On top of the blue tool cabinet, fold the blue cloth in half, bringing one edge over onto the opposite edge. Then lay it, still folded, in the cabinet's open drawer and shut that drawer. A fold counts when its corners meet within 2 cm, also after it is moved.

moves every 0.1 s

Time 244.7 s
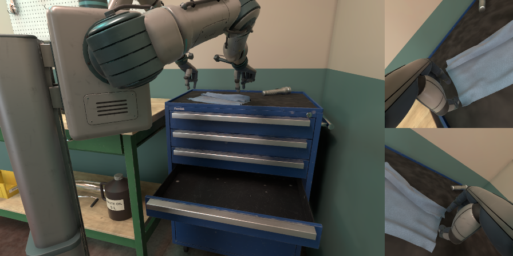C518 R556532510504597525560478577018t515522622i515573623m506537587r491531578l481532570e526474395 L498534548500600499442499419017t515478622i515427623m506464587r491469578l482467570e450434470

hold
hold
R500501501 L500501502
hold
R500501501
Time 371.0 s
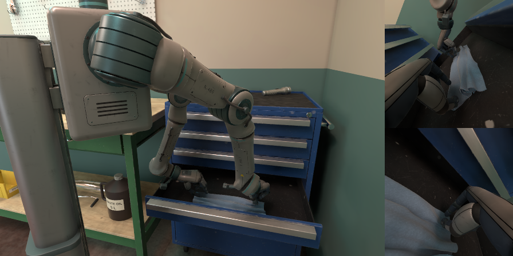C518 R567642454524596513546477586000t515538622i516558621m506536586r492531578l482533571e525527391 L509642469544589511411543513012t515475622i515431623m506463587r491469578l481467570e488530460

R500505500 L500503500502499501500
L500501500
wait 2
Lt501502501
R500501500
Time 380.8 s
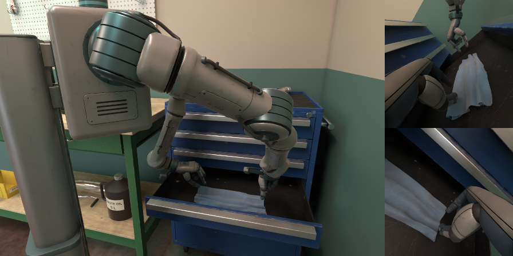C518 R570629449498600505524496597013t515525622i515570623m506536587r492531578l482533571e540527363 L509633473549587505413549499003t515468622i516436622m506463587r491469578l481467570e487524468

L498500496497485507500t500500499i500501500m500501500r500500499l501500500
L498500495497484507500t501490497i502510498m500501498r500500498l501501499
L499500495497484507500t499502501i499498500m500500501r500500501l500500501
L499500496497485507500
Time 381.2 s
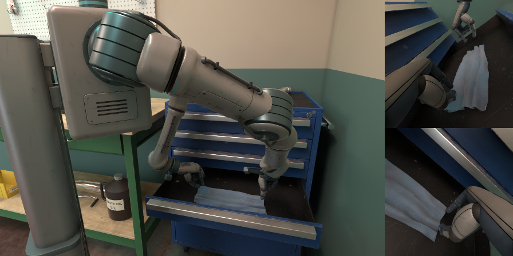C518 R570629449498600505524496597013t515525622i515570623m506536587r492531578l482533571e540527363 L508633472538592511412540476000t516463621i516442621m506464586r491469578l482468570e489519469

L498500496497485507500i499495501
L499500495497485507500
L499500495497485507500
L499501496497485507500
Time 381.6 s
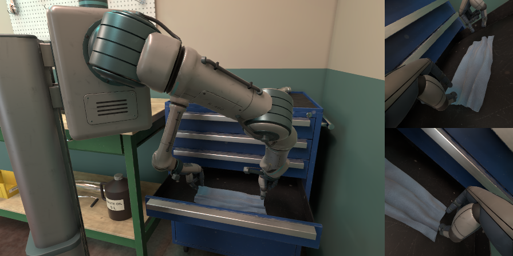C518 R570629449498600505524496597013t515525622i515570623m506536587r492531578l482533571e540527363 L507633470526596513416530454000t515466622i516439622m506464587r491469579l481468570e489515472

L499501496497484507500
L499501496497484507500
L499502495496485506500
L499503495496484505500
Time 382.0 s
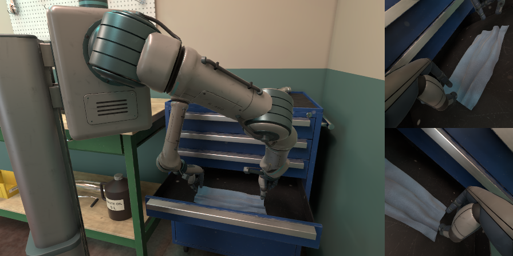C518 R570629449498600505524496597013t515525622i515570623m506536587r492531578l482533571e540527363 L506634468514598512428519434000t515466622i516439622m506464587r491469579l481468570e488513475

L499503496496484504500
L498503496495484503500
L498504496495484503500
L499505496496484504500
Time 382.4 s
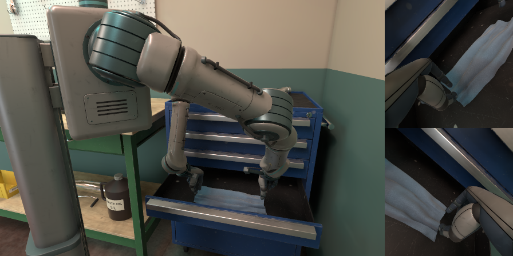C518 R570629449498600505524496597013t515525622i515570623m506536587r492531578l482533571e540527363 L505636466507599508446511417000t515466622i516439622m506464587r491469579l481468570e486514477

L500505497496484504500
L499505496495485503500
L499504496496485503500
L499503497497488503500
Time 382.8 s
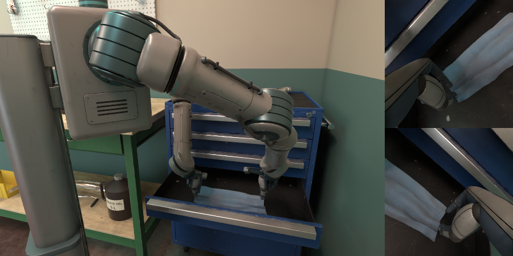C518 R570629449498600505524496597013t515525622i515570623m506536587r492531578l482533571e540527363 L505638465502600503466503406000t515466622i516439622m506464587r491469579l481468570e484516479

L500503498497491502500
L499502499498494501500
L500501500499497501500
L500500500
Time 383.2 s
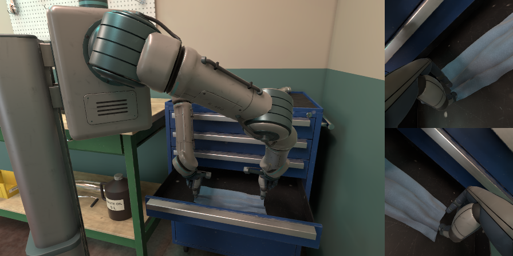C518 R570629449498600505524496597013t515525622i515570623m506536587r492531578l482533571e540527363 L504639465500600500473500404000t515466622i516439622m506464587r491469579l481468570e483517480

L500500500500500500500
hold
hold
L500504500
L499508500
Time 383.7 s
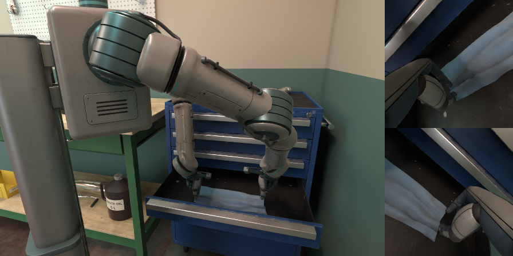C518 R570629449498600505524496597013t515525622i515570623m506536587r492531578l482533571e540527363 L504640464500600500473500404000t515466622i516439622m506464587r491469579l481468570e483518480

L499510501
L499510501
hold
hold
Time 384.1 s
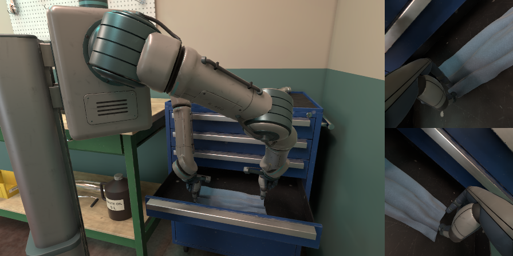C518 R570629449498600505524496597013t515525622i515570623m506536587r492531578l482533571e540527363 L504643465500600500473500404000t515466622i516439622m506464587r491469579l481468570e483521479

L500500500
hold
Lt500495500i501505499
hold
Lt500495500
Lt500495500i500503499
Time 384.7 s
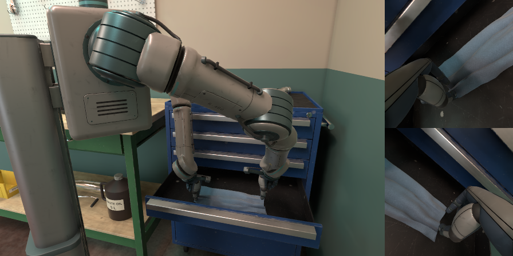C518 R570629449498600505524496597013t515525622i515570623m506536587r492531578l482533571e540527363 L504643465500600500473500404000t515462622i517443621m506464587r491469579l481468570e483521479

hold
Lt500495500
Lt500494499i500499500
Li499492502
Lt500493499
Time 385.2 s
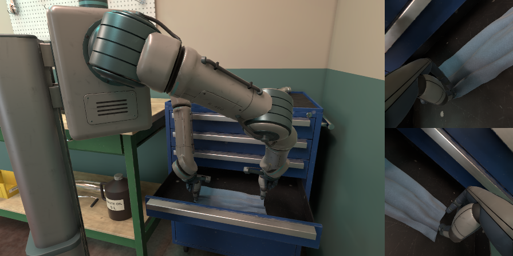C518 R570629449498600505524496597013t515525622i515570623m506536587r492531578l482533571e540527363 L504643465500600500473500404000t516460623i517442621m506463587r491469579l481468570e483521479

Li498489502
Lt499494499i499493501
Lt500493497i501505499m500501499r500500499l501500500
Lt501482491i503520495m500502496r500501496l501500498
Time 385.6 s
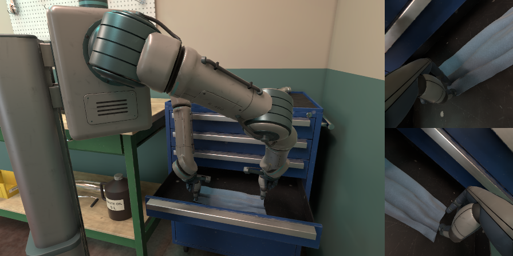C518 R570629449498600505524496597013t515525622i515570623m506536587r492531578l482533571e540527363 L504643465500600500473500404000t516458623i515434623m506462588r491469578l481468570e483521479

Lt499494499i501504500m500501499r500500499l501500500
Li499496501
Li500501500
Li500503499
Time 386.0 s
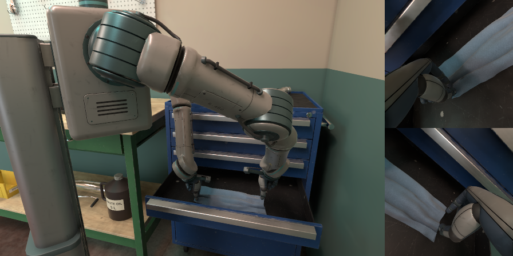C518 R570629449498600505524496597013t515525622i515570623m506536587r492531578l482533571e540527363 L504643465500600500473500404000t517456624i516439622m506462587r491469578l482468570e483521479

hold
Li501504499
Li501504499
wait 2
L500497501
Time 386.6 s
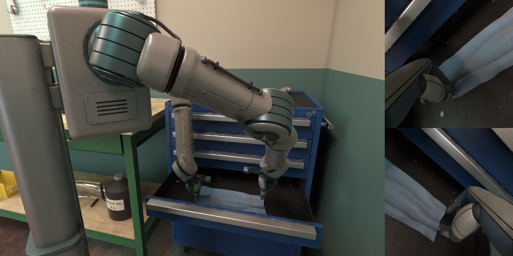C518 R570629449498600505524496597013t515525622i515570623m506536587r492531578l482533571e540527363 L504643465500600500473500404000t517457624i517444621m506462587r491469578l482468570e483521479

L501494503
L501493504t498495498i499498501e498495507
L501494503t500483492i501509497m501502498r500501498l501500499
L500496501t502473486i504520492m501502496r500501496l501501497
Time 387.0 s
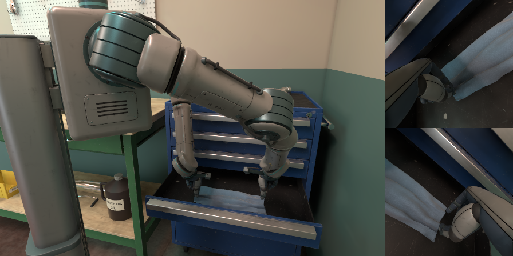C518 R570629449498600505524496597013t515525622i515570623m506536587r492531578l482533571e540527363 L504640466500600500473500404000t517454623i517444621m506462587r491469577l482468569e482519481

Lt503468481i505528487l502501496
L500500500i505526488m500502496r500501496l502501496
Lt502471482m500502496r500501496l502500496
Lt502473483m500501497l501500497
L500500499503500499500t500483488i503518492m500501498r500500499l501500500
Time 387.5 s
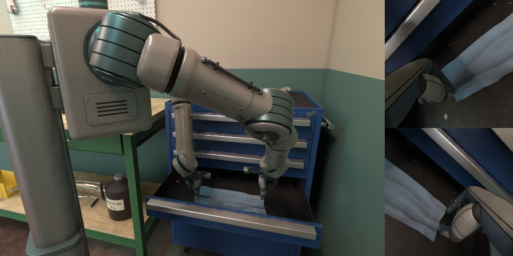C518 R570629449498600505524496597013t515525622i515570623m506536587r492531578l482533571e540527363 L504640466500600500473500404000t518454622i517445621m506462585r492470573l484469563e482518481

L500500498506500498500t499501496i501503499m500501500r500499503l499499505
L499500496508500497500t498513500i499491502
L499501496508500497500t498514500i498489502r500499503l499499505
L500501496507500497500t498511501i498490502m500500503r500499503
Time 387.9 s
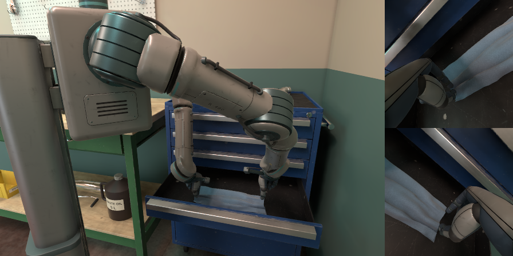C518 R570629449498600505524496597013t515525622i515570623m506536587r492531578l482533571e540527363 L504640465503599510473511404000t516464621i517440622m506463584r492469576l482468568e485521475

L500500498505500498500l500499502
Li499499500l500499502
L500500500501500500500t500499500i500501500
Lt500499500i500501500
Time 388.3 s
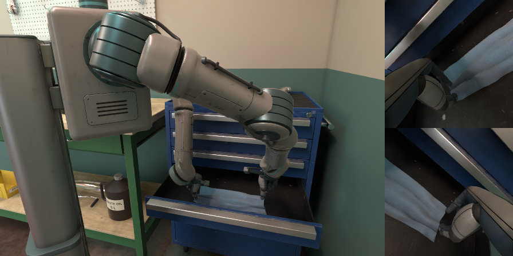C518 R570629449498600505524496597013t515525622i515570623m506536587r492531578l482533571e540527363 L504640465505599515473516405004t515469622i516436623m506463587r492468578l482468570e486522472

hold
L500501500
L499504500t500499500i500501500
L499508500
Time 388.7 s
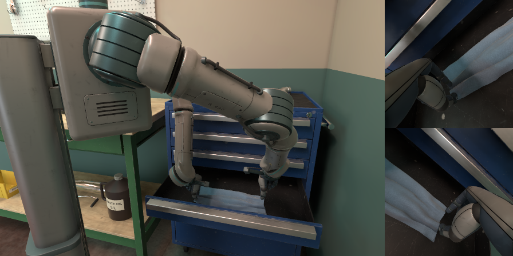C518 R570629449498600505524496597013t515525622i515570623m506536587r492531578l482533571e540527363 L504641465505599515473516405003t515468622i516437622m506463587r492468579l482468570e486523472

L500509500
L500509500500500501500
L500506500
hold
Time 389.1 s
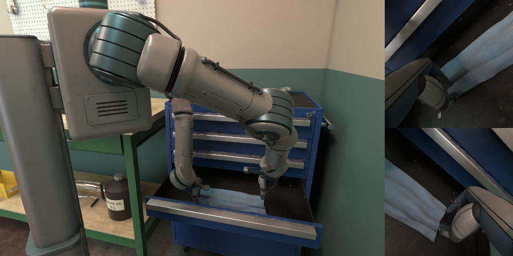C518 R570629449498600505524496597013t515525622i515570623m506536587r492531578l482533571e540527363 L504644465504599515473516405002t515467622i516437622m506463587r492468579l482468570e485526470

L500500500
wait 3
L500501500
L500501501t501490497i501511497m500501498r500501498l500500499
Lt502479492i503523493m501502496r500501496l501501496
Lt503473487i505529488
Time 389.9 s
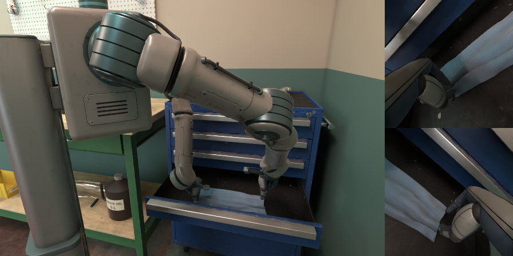C518 R570629449498600505524496597013t515525622i515570623m506536587r492531578l482533571e540527363 L504645465504599515473516405000t516460620i517446620m506465585r492469576l482468568e485526471

Lt503477489i505524489m501502496r500501496l502501496
L501501501t502478490i504521490m500502496r500501496l502500496
Lt502478491m500502496r500501496l501500496
L500500501t503475488i505525488m500502496r500501496l501501496
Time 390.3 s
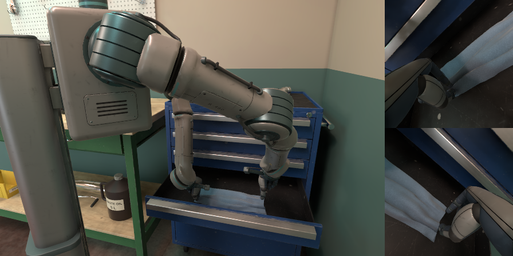C518 R570629449498600505524496597013t515525622i515570623m506536587r492531578l482533571e540527363 L504645465504599515473516405000t516459620i517445621m507466581r492470572l484469563e485526471

L500499501i505526487m500501496r500501496l500501496
Lt503475487i505527487m500501496r500501496l500501496
Lm500501496r500501496
Lm500501496r500501496l500500498
Lm500501496r500500496
Lm500501496l500499499
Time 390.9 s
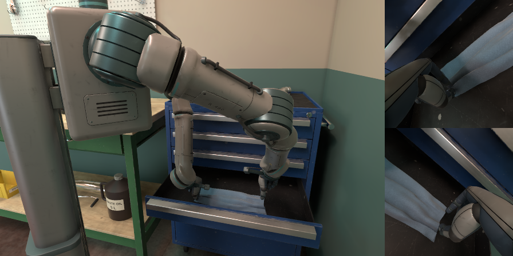C518 R570629449498600505524496597013t515525622i515570623m506536587r492531578l482533571e540527363 L504644465504599515473516405000t516458620i517444621m506467576r492472566l483470557e485526471

Li505528486m500501496r500500497
Lm501501496r500500497
L501498500m501500496
L501496501t503475487i505528486
L501495502m500500498
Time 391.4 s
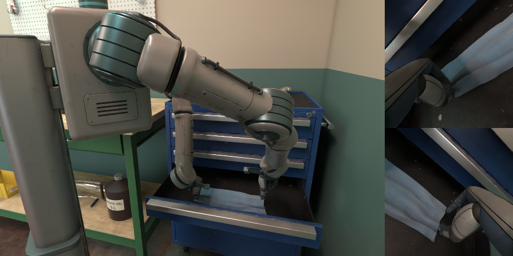C518 R570629449498600505524496597013t515525622i515570623m506536587r492531578l482533571e540527363 L504644466504599515473516405000t516458620i517445621m507467571r492472564l483469556e486525471

L501495502
L501496503
L501498504
L501498504
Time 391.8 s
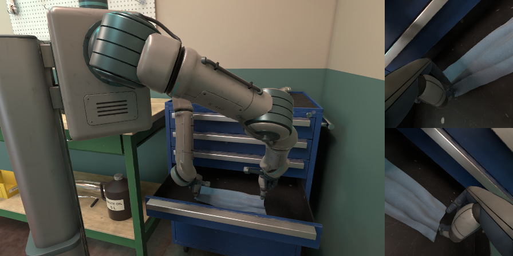C518 R570629449498600505524496597013t515525622i515570623m506536587r492531578l482533571e540527363 L505642467504599515473516405000t516458620i517444621m507468570r492472564l483469556e486523472

L501498504
L501499503
hold
hold
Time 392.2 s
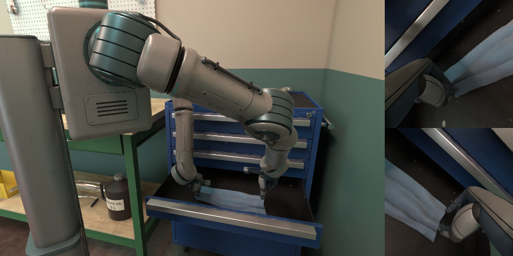C518 R570629449498600505524496597013t515525622i515570623m506536587r492531578l482533571e540527363 L505641468504599515473516405000t516458620i517444621m507468570r492472564l483469556e486522473

hold
L501502501498500500500
L502504501497500500500
L502505501496500500500
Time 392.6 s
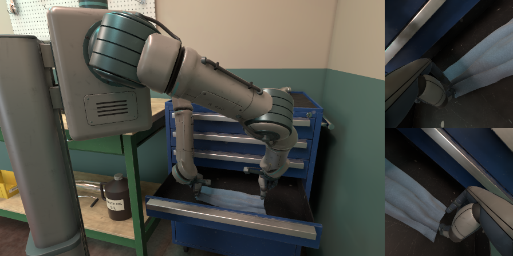C518 R570629449498600505524496597013t515525622i515570623m506536587r492531578l482533571e540527363 L506643468504599512473513405000t516458620i517444621m507468570r492472564l483469556e485523474

L501505501497500501500
L501503501498500501500
hold
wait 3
L500501500
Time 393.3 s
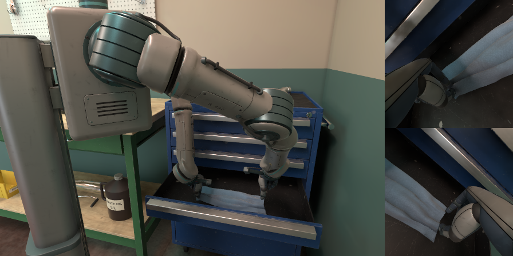C518 R570629449498600505524496597013t515525622i515570623m506536587r492531578l482533571e540527363 L506644469503599510473510404000t516458620i517444621m507468570r492472564l483469556e484523475

L500502500
L500503500
L499503499
L499503499
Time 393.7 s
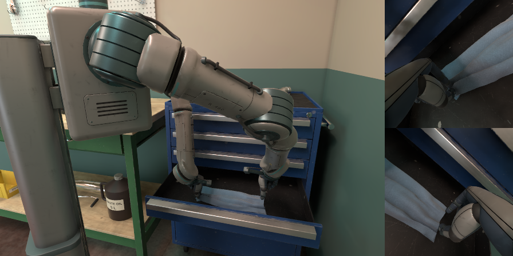C518 R570629449498600505524496597013t515525622i515570623m506536587r492531578l482533571e540527363 L506645468503599510473510404000t516458620i517444621m507468570r492472564l483469556e484524475

L500503500
hold
L500500500
hold
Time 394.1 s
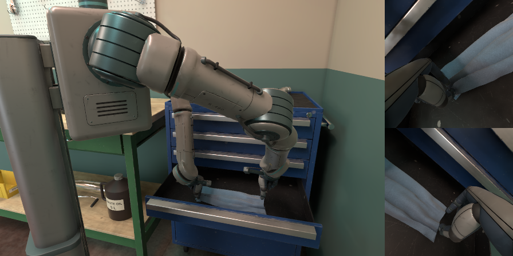C518 R570629449498600505524496597013t515525622i515570623m506536587r492531578l482533571e540527363 L506645468503599510473510404000t516458620i517444621m507468570r492472564l483469556e484524475

hold
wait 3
L500500501i505528487
L500500502t502484492i503520492m500499505r499500502l500500502
L501499502t500498499i500505499m499499511r499498509l500500506
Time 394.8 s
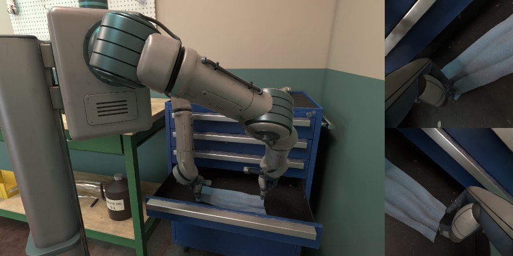C518 R570629449498600505524496597013t515525622i515570623m506536587r492531578l482533571e540527363 L506645469503599510473510404000t516458620i518444621m507468571r492472564l483469557e484524475

L501497502t499508502i498495501m499497512l499499512
L500494502t498511502i497492502m499498507r500499507l500500508
L500490502m500499504r500499503
L501485503t500507501i499493501m500498506r500499503l500499502
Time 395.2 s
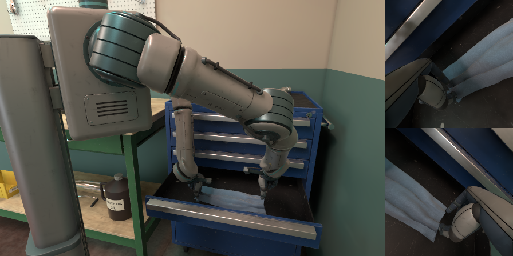C518 R570629449498600505524496597013t515525622i515570623m506536587r492531578l482533571e540527363 L506642470503599510473510404000t515467622i516438622m506465581r492470574l482469566e484521476

L501482503t500504500r500499503l500499502
L502481506t500503500i499496501r500499503l500499502
L503484508i500498500l500499504
L502490506
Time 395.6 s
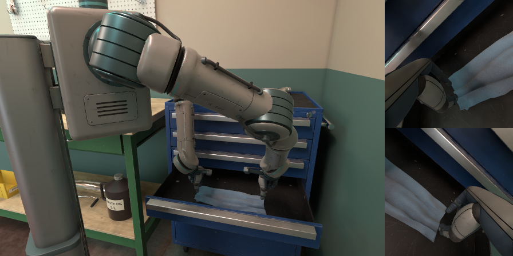C518 R570629449498600505524496597013t515525622i515570623m506536587r492531578l482533571e540527363 L507635472503599510473510404007t515471622i515433623m506464587r492469577l482468568e484514480

hold
Ll500500501
hold
hold
L500500500501502499500
